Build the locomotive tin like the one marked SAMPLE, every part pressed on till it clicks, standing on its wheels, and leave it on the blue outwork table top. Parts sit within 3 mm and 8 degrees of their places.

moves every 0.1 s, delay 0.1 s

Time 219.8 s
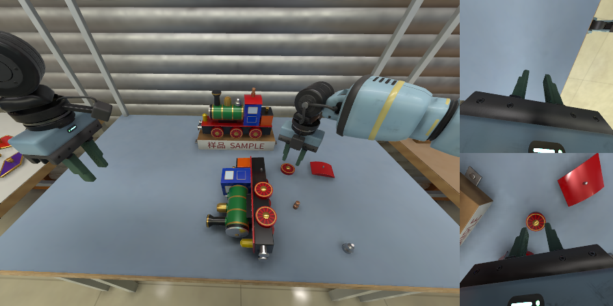C544 R554602346500600500585500447034e603537287 L427572310502600500493500400030e372531262

L473496499e491504485
L486497500
hold
hold
hold
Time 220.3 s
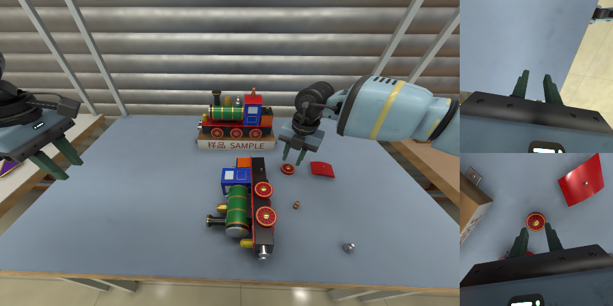C544 R554602346500600500585500447034e603537287 L417570309500600500492500400030e367532254

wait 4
R499501501
hold
hold
hold
R500509500e498499501
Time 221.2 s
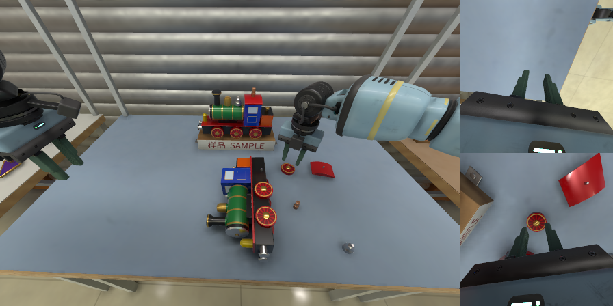C544 R553602346500600500585500447034e603537287 L417571309500600500492500400030e367532254

R499518500e497504502
R499521500
R499519500
R500512500
R500504500
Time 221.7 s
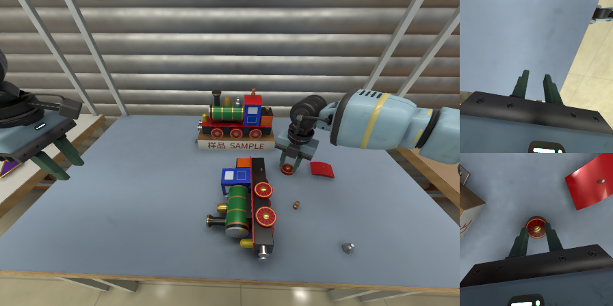C544 R553611346499600500585500447034e602540288 L417571310500600500492500400030e367532254

hold
hold
R500502499500500500466
hold
hold
hold
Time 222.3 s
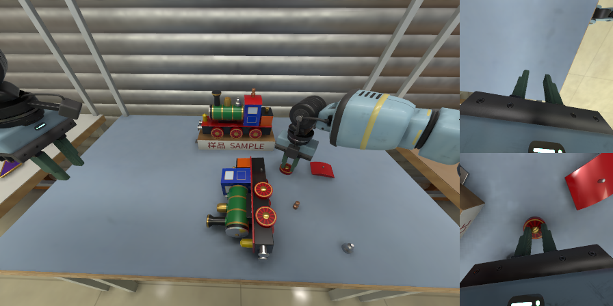C544 R553611346500600500585500447015e602540288 L417571310500600500492500400030e367532255

hold
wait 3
R500493500500503500500
R498482499500507499500
R493471497500514499500
R486467493500521498500
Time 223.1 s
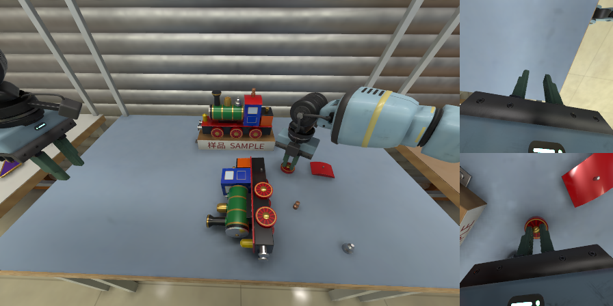C544 R553607346500600500582500443014e602539287 L417571310500600500493500400030e367532254

R480467490500526498500
R475468487500528498500
R472470485501528498500
R471473484501528497500e483478501
R469477483501528498500e480479502
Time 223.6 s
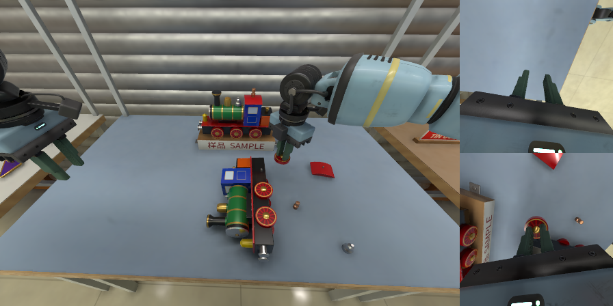C544 R542590340504600500547498412014e597528288 L417571310500600500492500400030e367532254

R468482483501528498500e479483502
R471493485502526498500
R476506487502522498500
R487515492501514499500
R497518497500507500500
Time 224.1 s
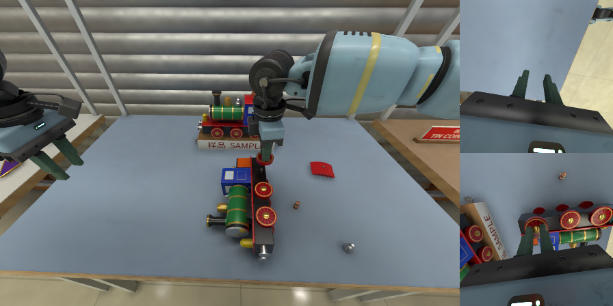C544 R526584331509600500500500400014e586521289 L417571309500600500492500400030e367532254

R501512500
hold
hold
hold
hold
hold
